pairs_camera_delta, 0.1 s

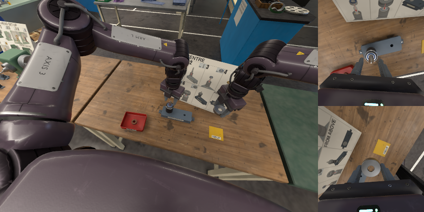R 301 18 535, 0 56 83, 18 81 -56, 56. L 63 -28 602, 0 56 83, 81 48 -32, 44. Base. Camera 1477, 0 -56 -83

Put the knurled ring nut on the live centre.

R: position x=-32 y=-9 z=+5 rotation rx=+0.0 ry=-5.1 rz=-7.4 grip=-10 | L: position x=-13 y=-17 z=-20 rotation rx=-0.1 ry=-0.1 rz=+0.0 | base forward=+0 left=+0 turn_left=+0.0
